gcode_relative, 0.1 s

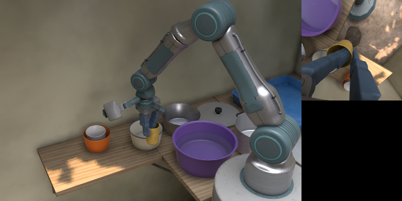R 255 442 995, 3 -4 -100, -78 63 -5, 6. Base. Camera -962 225 1906, 84 14 -52, 16 -99 0

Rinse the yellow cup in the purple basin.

G91 G1 X6.2 Y-14.7 Z3.5 A0.1 B-0.2 C-4.2 S0.0
